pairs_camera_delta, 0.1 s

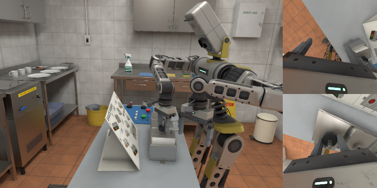R 112 169 1027, -3 96 28, -53 -25 81, 46. L 201 165 775, -3 96 28, -67 -23 70, 110. Base. Camera 607, 2 -96 -29

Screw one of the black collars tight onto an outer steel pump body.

R: position x=-1 y=+0 z=+0 rotation rx=-0.8 ry=+28.3 rz=+8.2 grip=-8 | L: position x=+0 y=+0 z=+0
